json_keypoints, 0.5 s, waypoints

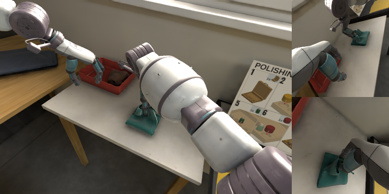R 747 -41 43, -43 -13 -89, 85 -38 -36, 0, tips 19 45 153, 30 64 155, 6 66 154. L 689 225 142, 0 0 -100, -74 67 0, 58, tips 21 -18 154, 30 -97 154, 6 -97 155. Base. Camera 335 -158 514, 70 23 -68, 40 -91 11
{"right": {"points": [798.8, -26.0, 150.5, 738.4, -37.7, 47.0, 755.5, -45.3, 39.8], "thumb": [18.7, 45.5, 153.0], "index": [30.3, 64.4, 155.1], "middle": [5.9, 66.2, 153.6]}, "left": {"points": [688.0, 224.9, 261.7, 659.5, 251.5, 141.7, 717.6, 199.2, 141.7], "thumb": [21.3, -18.5, 153.5], "index": [30.3, -97.0, 154.2], "middle": [5.8, -97.1, 154.8]}, "base": [0.0, 0.0, 0.000]}

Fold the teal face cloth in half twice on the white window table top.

{"right": {"points": [798.8, -26.0, 150.6, 726.7, -32.5, 52.0, 767.2, -50.4, 35.0], "thumb": [21.4, 34.1, 153.6], "index": [29.6, 82.7, 154.8], "middle": [5.5, 81.5, 155.1]}, "left": {"points": [688.0, 224.9, 261.7, 659.3, 251.6, 141.7, 717.7, 199.0, 141.8], "thumb": [21.3, -18.4, 153.6], "middle": [5.7, -97.0, 154.8]}, "base": [0.1, 0.0, 0.000]}
